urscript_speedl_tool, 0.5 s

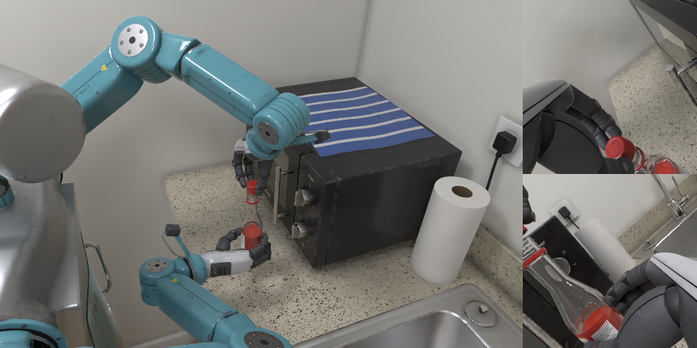R -5 632 657, 37 15 92, 93 1 -37, 38, tips 15 20 124, 20 73 125, 4 73 125. L -2 498 664, 0 100 0, 53 0 -85, 22, tips 16 -28 124, 21 -66 125, 4 -64 125. Camera 1672, 2 58 81, 100 -3 0

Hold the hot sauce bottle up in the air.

speedl(in_tool([-0.001, 0.000, -0.001, 0.00, 0.00, 0.00]), a=5) # right
rq_move(192) # right
set_thumb([0.000, 0.000, 0.000]) # right
set_index([0.000, 0.000, 0.000]) # right
set_middle([0.000, 0.000, 0.000]) # right
speedl(in_tool([-0.001, 0.000, 0.032, 0.00, 0.00, 0.00]), a=5) # left
rq_move(236) # left
set_thumb([-0.001, -0.004, -0.001]) # left
set_index([0.000, 0.003, -0.001]) # left
set_middle([0.000, 0.000, 0.000]) # left
